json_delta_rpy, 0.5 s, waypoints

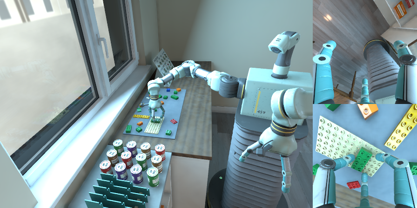R 55 -684 45, 7 2 -100, -98 -18 -7, 60, tips 0 -36 147, 34 19 147, -35 19 147. L 511 -16 320, 0 0 -100, 0 -100 0, 142, tips 0 82 147, 71 -41 147, -71 -41 147. Base. Camera 1050 -119 841, -75 -42 -51, -45 89 -7

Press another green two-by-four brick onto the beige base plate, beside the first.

{"right": {"position": {"x": -106.4, "y": -56.1, "z": 40.1}, "rotation": {"roll": 0.0, "pitch": 3.6, "yaw": -47.8}, "grip": 0.45, "thumb": {"thumb_x": 0.0, "thumb_y": -4.0, "thumb_z": 0.0}, "index": {"index_x": 1.2, "index_y": 1.0, "index_z": 0.0}, "middle": {"middle_x": -0.4, "middle_y": 1.0, "middle_z": -0.2}}, "left": {"position": {"x": -0.1, "y": 0.9, "z": 0.0}, "rotation": {"roll": -0.1, "pitch": -0.1, "yaw": 0.0}}}
